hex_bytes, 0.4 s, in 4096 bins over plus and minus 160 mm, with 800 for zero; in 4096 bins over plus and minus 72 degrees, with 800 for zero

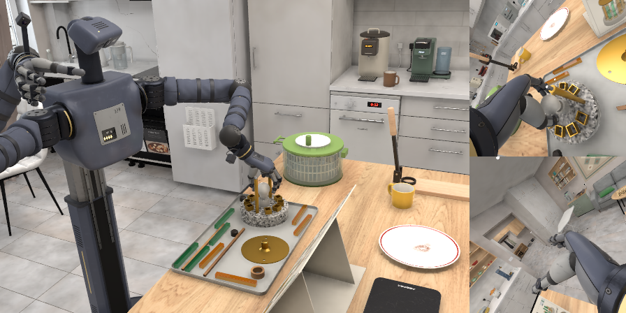R -369 219 959, 92 13 -37, -37 -5 -93, 96, tips 15 -12 123, 21 106 124, 4 106 125, -13 107 122, -28 104 102. L 57 757 1464, 2 99 13, -98 0 18, 52, tips 15 -14 124, 24 -80 126, 6 -80 125, -10 -41 64, -21 -39 59. Camera 866, -2 40 92, 100 6 0

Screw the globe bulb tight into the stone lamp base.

8008008008008008000008008008008008008008008008008008008008008008008038027FA7958004C476A800800800800800800800800800800800800800800800
